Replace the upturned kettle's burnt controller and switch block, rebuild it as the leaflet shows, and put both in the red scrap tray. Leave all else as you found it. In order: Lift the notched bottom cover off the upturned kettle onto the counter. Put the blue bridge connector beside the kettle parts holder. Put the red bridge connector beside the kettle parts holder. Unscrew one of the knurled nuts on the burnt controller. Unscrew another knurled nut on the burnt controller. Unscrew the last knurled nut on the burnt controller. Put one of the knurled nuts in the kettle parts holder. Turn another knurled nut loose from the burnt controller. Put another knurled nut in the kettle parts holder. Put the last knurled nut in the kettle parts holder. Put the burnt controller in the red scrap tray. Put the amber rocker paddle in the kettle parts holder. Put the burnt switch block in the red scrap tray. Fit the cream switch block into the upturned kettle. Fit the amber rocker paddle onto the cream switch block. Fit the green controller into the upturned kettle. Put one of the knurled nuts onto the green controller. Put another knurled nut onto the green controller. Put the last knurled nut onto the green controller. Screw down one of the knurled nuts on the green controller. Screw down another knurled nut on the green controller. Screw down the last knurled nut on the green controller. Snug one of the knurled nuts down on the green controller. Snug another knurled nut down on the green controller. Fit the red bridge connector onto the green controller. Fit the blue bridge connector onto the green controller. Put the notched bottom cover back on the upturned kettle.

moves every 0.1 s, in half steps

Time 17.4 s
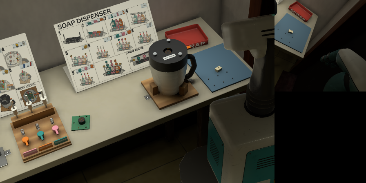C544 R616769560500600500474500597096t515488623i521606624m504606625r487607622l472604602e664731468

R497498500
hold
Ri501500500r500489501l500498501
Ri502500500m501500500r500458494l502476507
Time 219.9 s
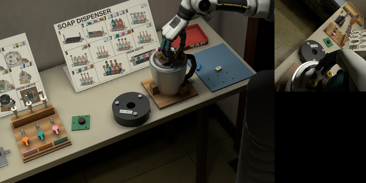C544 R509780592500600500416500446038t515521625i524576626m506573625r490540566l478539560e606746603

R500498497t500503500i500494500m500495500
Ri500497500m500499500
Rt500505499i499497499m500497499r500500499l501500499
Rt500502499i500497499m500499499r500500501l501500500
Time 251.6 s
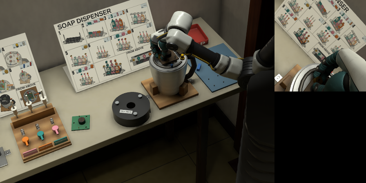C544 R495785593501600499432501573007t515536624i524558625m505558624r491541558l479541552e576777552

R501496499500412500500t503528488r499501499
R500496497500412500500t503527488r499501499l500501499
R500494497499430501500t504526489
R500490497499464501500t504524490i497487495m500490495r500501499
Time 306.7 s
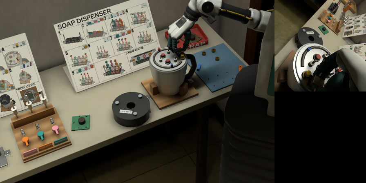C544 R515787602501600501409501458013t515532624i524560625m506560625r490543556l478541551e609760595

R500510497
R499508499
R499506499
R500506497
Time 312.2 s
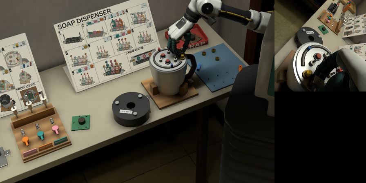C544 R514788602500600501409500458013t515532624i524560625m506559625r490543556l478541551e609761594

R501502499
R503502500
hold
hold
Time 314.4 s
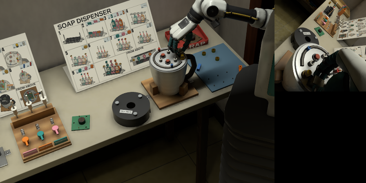C544 R514788602491600505409494458013t515532624i524560625m506560626r490543556l478541551e615757596

R500500497
R501500496m500493497
R503498497
R503498497
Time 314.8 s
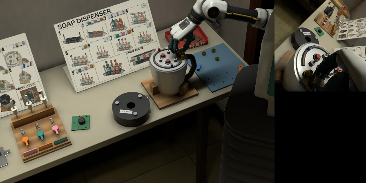C544 R515788602491599505409494458013t515532624i524560625m507560626r490543556l478541551e616757596

hold
R501498496
hold
hold
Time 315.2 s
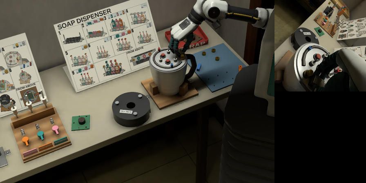C544 R515788602491599505409494458013t515532623i524560625m507561626r490543556l478541551e617757596

R499498499499500496500
R499498499497500492500
R497500500494500489500
R497500500494500489500
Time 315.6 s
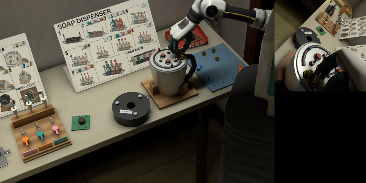C544 R515788602495600503409497458013t515532623i524560625m507561626r490543556l478541551e613759595

R499500499496500490500
R499502499497500492500
R499504499
R499506499
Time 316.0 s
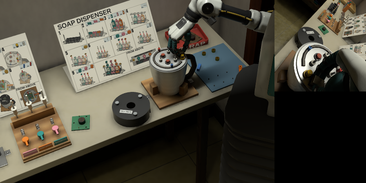C544 R514788602500600500409500458013t515532624i524560625m507560625r490543556l478541551e609760594

hold
hold
R501500499501500504500
R501494499503500508500
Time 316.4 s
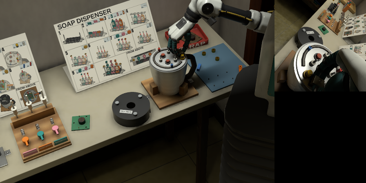C544 R514788602499600501409500458013t515532624i524560625m507560625r490543556l478541551e610760594

R503494497503500511500
R503496497503500511500
hold
R501498496501500504500
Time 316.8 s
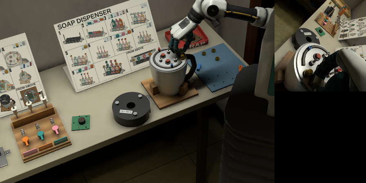C544 R515788602492600503409494458013t515532624i524560625m507560626r490543556l478541551e616756597

R500498497
R501500499500500500500
hold
R499500499499500496500t503515495m499492496
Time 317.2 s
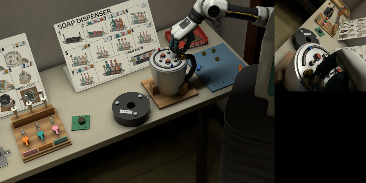C544 R515788602492600503409494458013t514532624i524560625m507561626r490543556l478541551e617756597

hold
R497502497497500494500
R496502499499500493500
R496502499499500493500
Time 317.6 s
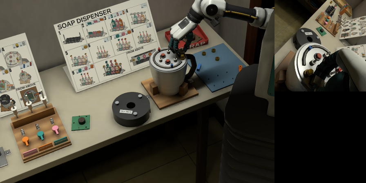C544 R515788602495600501409496458013t515532624i524560625m506560625r490543556l478541551e614758596

R496502499499500496500
hold
hold
hold
R499500499500500497500
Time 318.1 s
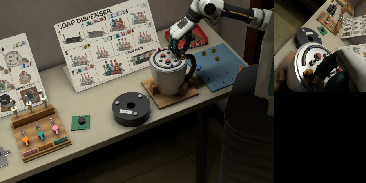C544 R515788602497600501409498458013t515532624i524560625m506560625r490543556l478541551e612758596

R499496499
R497496497500500494500
R496496496
R496496496500500497500
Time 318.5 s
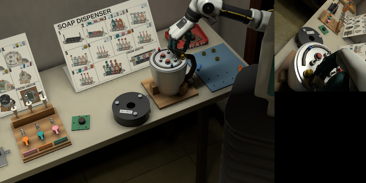C544 R515788602500600500409500458013t515532624i524560625m506560625r490543556l478541551e610760595

R497496497
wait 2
R499498499
hold
R499500499
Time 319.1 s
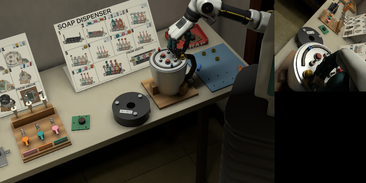C544 R514788602501600500409501458013t515532624i524560625m506560625r490543556l478541551e609760594

hold
R500500497
R500500497t501516495m500493498
hold
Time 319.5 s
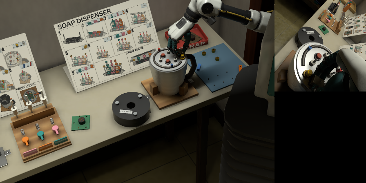C544 R514788602500600500409501458013t515532624i524560625m506560625r490543556l478541551e609760594

hold
hold
Rt501512496i499494498m500495498
R500498497t500504499i500498499m500498499
Rt500499500i500501500m500501500
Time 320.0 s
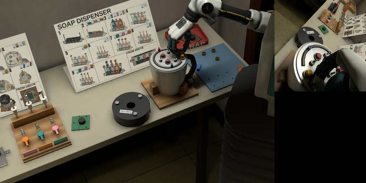C544 R515788602500600500409501458014t515531624i524560625m507560625r490543556l478541551e609760594

Rt500497500i500503500m500503500
hold
Ri500502500
Rt500501500
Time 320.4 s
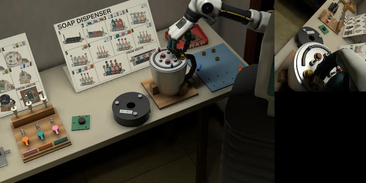C544 R515788602501600500409501458019t515528624i524563625m506562625r490543556l478541551e609760594

hold
Rm500502501
hold
hold
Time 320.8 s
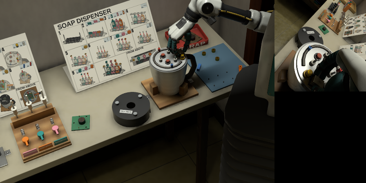C544 R515788602501600500409501458018t515529624i524563625m506562625r490543556l478541551e609760594

R497500497
R497502497i500501500m500503500r500499502l500499501
hold
R497500497m500501499
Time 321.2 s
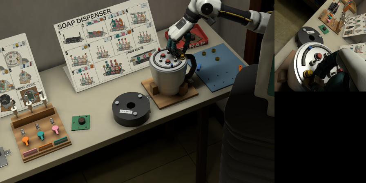C544 R514789602501600500409501458020t515529624i524564625m506565625r490542557l478540552e609761594

Rt500503501i500496501m500495500r500498509l501498508
Ri500496500
Rt500499500i500495500
Rt500503499i500498499m500499499
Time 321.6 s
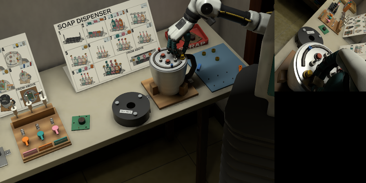C544 R514789602501600500409501458017t515529625i524561626m507562626r490540566l479538559e608761593

Rt501507498i499497499m500498498r500500499l500501499
Rt501509498i499497499m500497498r500500497l501501498
Ri499496499l501500497
Rr500500497l501500497
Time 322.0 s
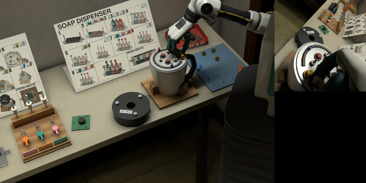C544 R514789602501600500409501458015t515531624i524561625m507561625r490540563l479539557e608761594

Rt500508498i499494498m499496499r500500497
Rt500510498l500500498
R500502497t501511497i499494498m499495499r500500497l500501498
hold
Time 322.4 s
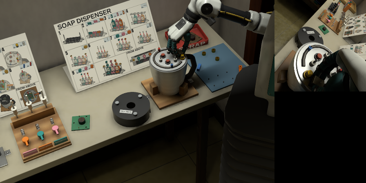C544 R514789602500600500409500458014t515532624i523560625m506561625r490540560l479540554e609761593

Rr500501497l501501498
hold
Rt501511497i499494498r500501498l500501498
hold
R500500500
R500498500r500501499l500501499
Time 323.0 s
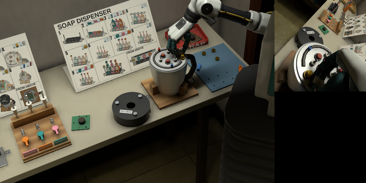C544 R514789602500600500409500458014t515532624i523560625m506561625r490541557l478541552e609761594

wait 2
Rr499501499
hold
Rt500505499i500497499m500498499r500501500
Rt500499500i500499500m500499500r501499500
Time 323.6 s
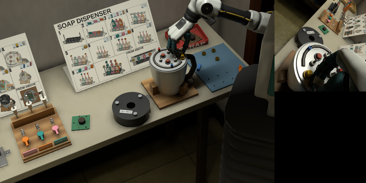C544 R514789602501600500409501458014t515531624i524560625m506561625r490542556l478542551e609761594

Rt500498500i500502500m500502500
Rt500496500i500505500m500504500
Rt500495500i500507500m500507500r500499502l500499501
Rt501496500i500507500m500507500r500499504l501497503
